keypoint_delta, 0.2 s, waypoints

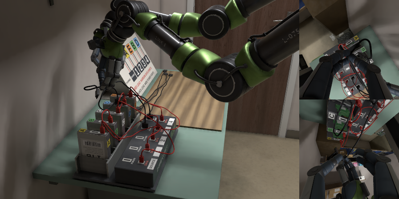R -138 371 1045, 16 71 -69, 98 -3 20, 32, tips 0 -25 145, 12 24 146, -12 24 147. L -146 387 934, -23 93 -29, -62 9 78, 0, tips 0 7 146, 12 -6 147, -12 -4 147. Base. Camera 690, -1 43 90, 100 2 0

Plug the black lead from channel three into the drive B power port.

R472514470502499500494495493t500500500i500499500m500501500 L492496500511506507519505502t500489495i500510496m500507497 B500500500
